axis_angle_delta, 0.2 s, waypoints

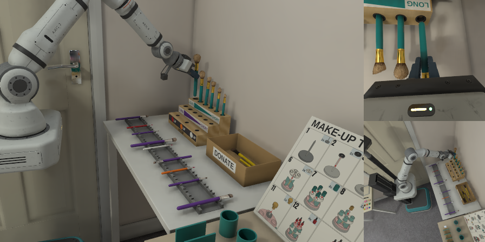R 749 262 225, 78 30 -56, -35 94 1, 15. Camera 259 -1057 522, 29 89 -35, 95 -30 4

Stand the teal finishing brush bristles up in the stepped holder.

position: 0.8 0.3 0.0; rotation: 0.41 -0.90 0.15 0.8; gripper: 0.0
